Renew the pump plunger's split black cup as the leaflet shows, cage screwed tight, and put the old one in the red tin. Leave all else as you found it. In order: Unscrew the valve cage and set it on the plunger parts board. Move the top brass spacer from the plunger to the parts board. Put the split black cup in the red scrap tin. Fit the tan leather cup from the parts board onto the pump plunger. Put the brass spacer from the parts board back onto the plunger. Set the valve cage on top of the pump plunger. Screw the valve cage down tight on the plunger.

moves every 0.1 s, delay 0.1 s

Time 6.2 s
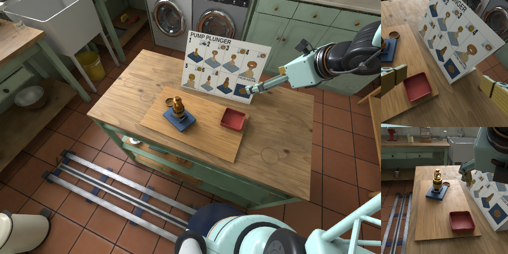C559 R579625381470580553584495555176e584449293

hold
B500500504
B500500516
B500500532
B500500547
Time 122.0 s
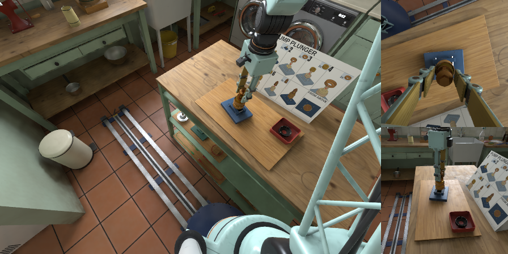C559 R564650385501600500469500595052e560464324

R500500500500458500500
R500500500499458500500
R500500500499459500500
R500500500500459500500
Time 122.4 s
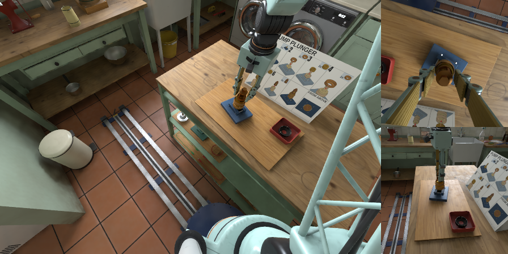C559 R564650385500600500424500565052e560464324

R501500500500458500500
R500500500500458500500
R500500500500459500500
R500499500500459500500
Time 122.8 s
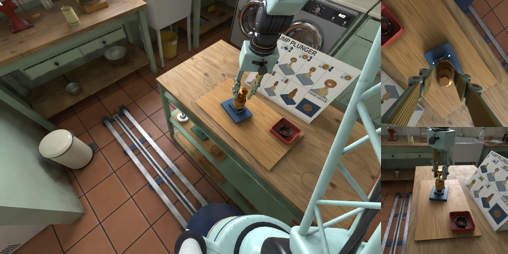C559 R564650385500600500400500502052e560464324

R500500500500459500500
R500500500500458500500
R500500500500458500500
R500500500499459500500
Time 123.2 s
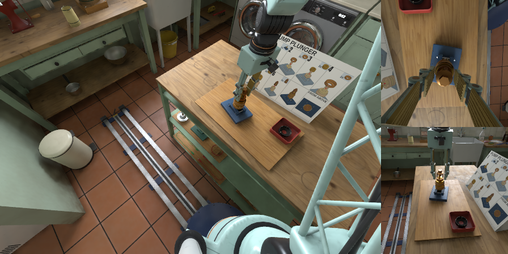C559 R564650385500600500417500444052e560464324

R500500500499459500500
R500500500500458500500
R500500500500458500500
R500500500500459500500
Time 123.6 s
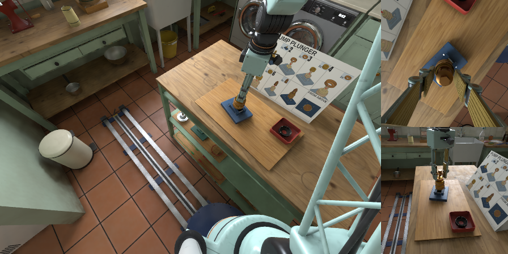C559 R564650385500600500465500406052e560464324

R500500501500459500500
R500500500500459500500
R500500500500464500500
R500500500500479500500
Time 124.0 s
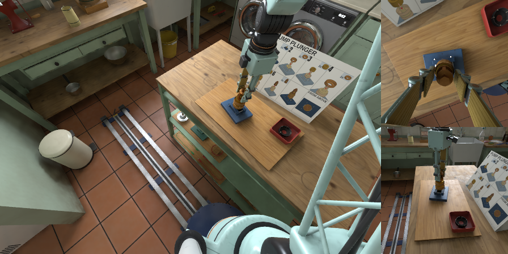C559 R564650385500600500525500403052e560464324

R500500500500493500500
hold
R500500500500501500476
hold
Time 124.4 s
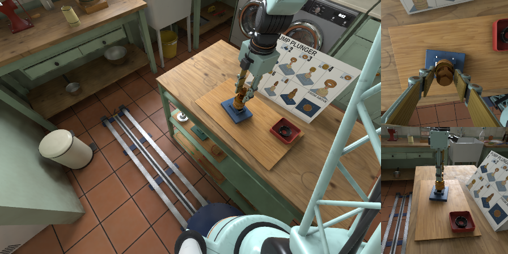C559 R564650385500600500543500410052e560464324

hold
hold
hold
hold
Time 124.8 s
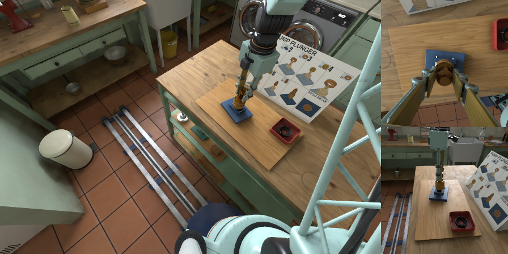C559 R564650385500600500543500410041e560464324

R500500500500505500500
R500500500500520500500
R500500500500535500500
R500500500500541500500
